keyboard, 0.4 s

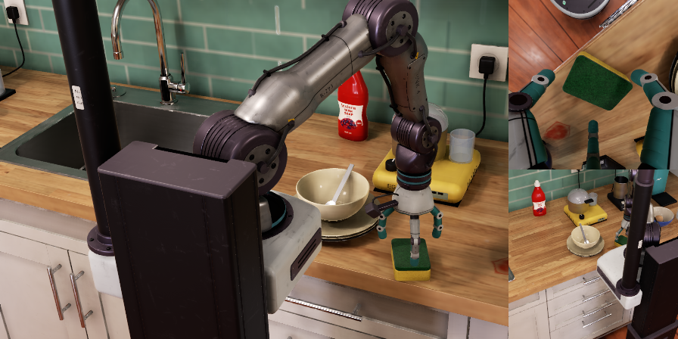R 236 812 1142, 0 100 0, 7 0 100, 99, tips 0 -57 123, 48 28 124, -49 28 123. Camera 874, -3 49 87, 100 7 0

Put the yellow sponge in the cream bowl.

> f16 s1
